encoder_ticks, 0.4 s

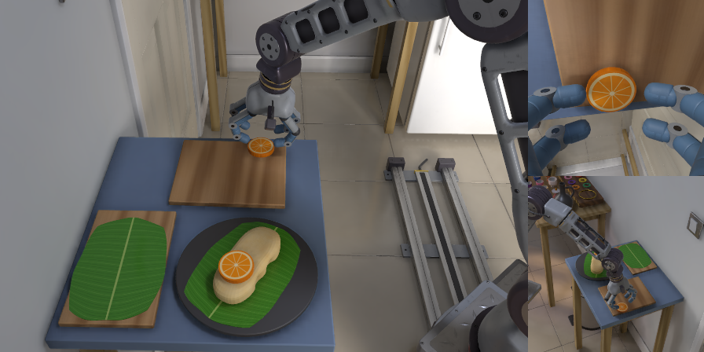R joints 84 25 101 0 40 -45, 381 -598 45, 3 -23 -97, 77 -61 17, 48, tips 18 -32 131, 18 32 131, -18 32 130, -18 -32 131. Torso joints 233. Base. Camera 888 32 697, -46 -56 -69, -77 63 0
3007,2334,3200,2053,2505,1531,48,18,-32,131,18,32,131,-18,32,130,-18,-32,131,233,0,0,2048

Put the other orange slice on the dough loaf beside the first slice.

3006,2357,3177,2050,2536,1534,48,18,-33,131,18,32,130,-18,32,130,-18,-33,131,233,0,0,2048
